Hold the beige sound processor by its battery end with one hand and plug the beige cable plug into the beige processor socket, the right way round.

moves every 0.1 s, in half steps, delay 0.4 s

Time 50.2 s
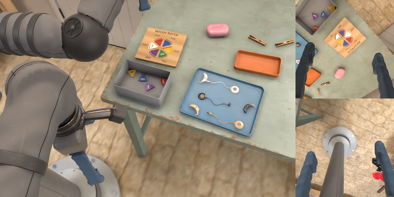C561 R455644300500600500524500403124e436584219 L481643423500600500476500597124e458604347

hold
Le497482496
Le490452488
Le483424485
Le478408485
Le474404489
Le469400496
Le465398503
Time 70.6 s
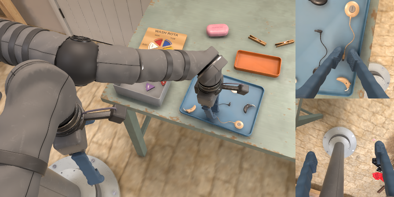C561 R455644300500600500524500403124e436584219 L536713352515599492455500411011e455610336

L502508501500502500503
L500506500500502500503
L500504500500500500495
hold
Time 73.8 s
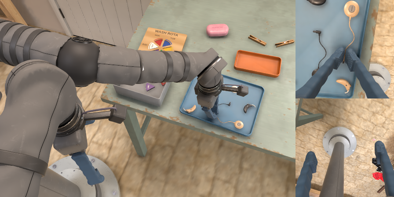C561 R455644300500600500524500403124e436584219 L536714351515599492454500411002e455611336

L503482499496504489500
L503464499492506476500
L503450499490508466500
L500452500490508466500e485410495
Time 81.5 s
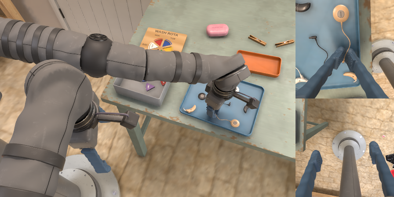C561 R464651308504600505492505400084e440592225 L536712352495600498434495425002e459622350

R569566563521572497460 L501482503455504491500e507496535
R569566563522572500475 L501484503456502490500e507504539
R567568562524572501500e507586546 L501484503456502490500e506512543
R567568562525572503500e503588548 L499484502456502490500e507518546
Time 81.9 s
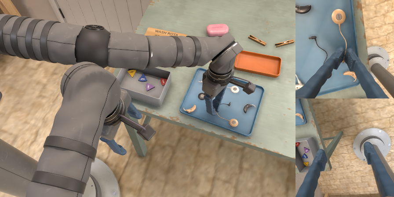C561 R476661318509599512451515414060e444604232 L535709352499597474431481430002e460616352

R567568562525572503500e499586551 L498484504458504490500e503526548
R567568562527572504500 L501486503462502490500e502528541
R569570563527570504500 L501488503470502492500e501528534
R567570562528570507500 L500494500480500495500e499520520
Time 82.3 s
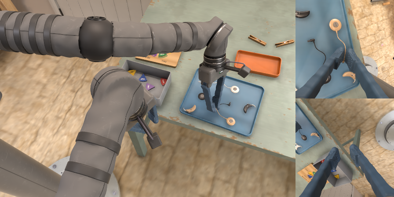C561 R488673329515597520420523445022e446618240 L536706352504586450429467438002e461617359

R567570562530568508500 L500496500
R568570560530568511500
R570570561532568511500
R569570563532568511500e475538586
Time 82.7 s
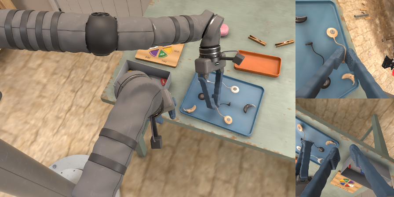C561 R500685340521594527404525487022e445631251 L536703353507574433426459447002e461622365

R567570562532566511500e475522592
R558560553529556510500e476506589
R547546541524544510500
R529526523515528505500
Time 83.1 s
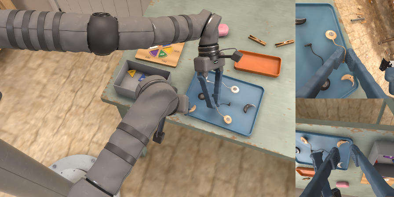C561 R511697350525591534406515530022e441641266 L536703353508572431426458448002e461622365

R514512512
hold
hold
hold
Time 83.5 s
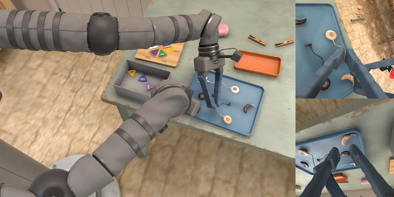C561 R521707359530587539420501560022e437641281 L536703353508572431426458448002e461622365

hold
hold
Re504492496
R500502500500500500495
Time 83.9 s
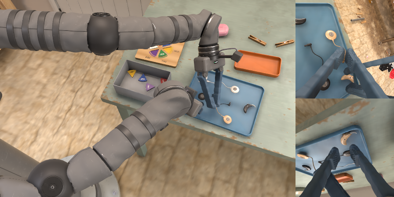C561 R522708360532586540422500563022e437641282 L535703353508572431426458448002e461622365

R502508501501500498500
R503518504504500497500
R502524505
R501526503
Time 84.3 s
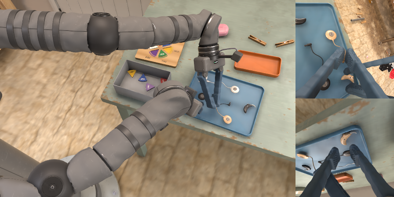C561 R522708360532586539422500563022e437640281 L535703353508572431426458448002e461622365

R499522502
R500516500
R500512500
R500510500
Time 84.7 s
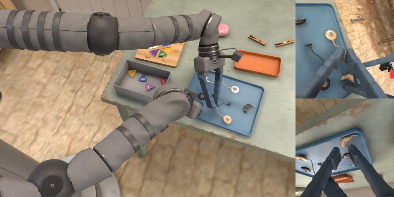C561 R522711360533585541422500563017e436642283 L535703353508572431426458448002e461622365

Re500492509
R500510500500500500491
R500510500500500500491
R500510500500500500491
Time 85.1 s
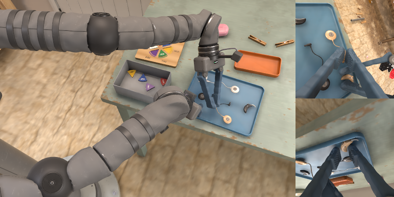C561 R522713360533585541422500563017e436642283 L535703353508572431426458448002e461622365

hold
hold
hold
R501504498
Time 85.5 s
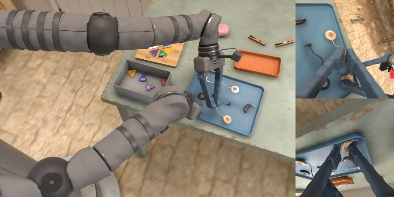C561 R522713361533585541422500562011e436642284 L535703353508572431426458448002e461622365

R500500500
R500494500
R500488500
R502480501
R501478503
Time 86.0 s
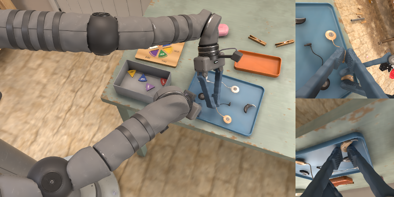C561 R522713361533585541422500562011e436642283 L535703353508572431426458448002e461622365

R501484503
R499492502
hold
hold
